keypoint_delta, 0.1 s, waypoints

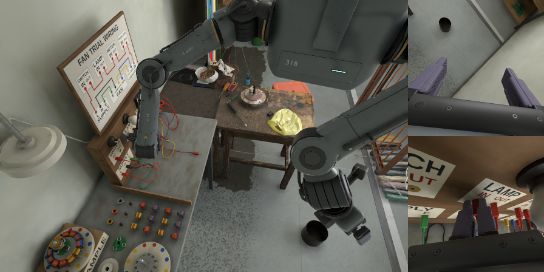R -385 830 716, -63 46 62, 16 -71 69, 12. L 322 574 205, 52 85 2, 39 -22 -89, 94. Camera 1040, -3 76 65, 100 4 0

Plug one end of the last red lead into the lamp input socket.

R500500500497506493500493506 L500500499501501503499501502
